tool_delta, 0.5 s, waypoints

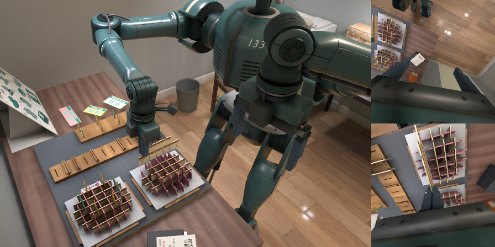R -121 627 628, -6 100 -4, 56 0 -83, 2. L 146 389 404, 0 100 0, 69 0 -73, 110. Base. Camera 771, 0 64 77, 100 0 0

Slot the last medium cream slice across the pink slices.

R500500509500500500498 L501500500 B500500500
